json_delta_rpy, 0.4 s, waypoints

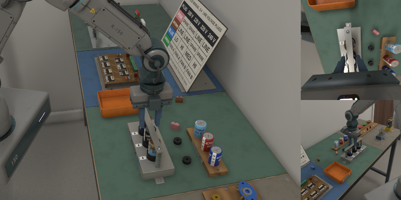R 541 63 954, 0 0 -100, 93 38 0, 35. Base. Camera 620 -697 1592, -8 80 -59, 99 14 4

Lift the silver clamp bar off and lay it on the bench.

{"arm": {"position": {"x": 0.1, "y": 0.1, "z": 3.9}, "rotation": {"roll": -0.1, "pitch": 0.0, "yaw": 0.3}, "grip": 0.09}, "base": {"forward": -0.2, "left": 0.0, "turn_left": 0.0}}
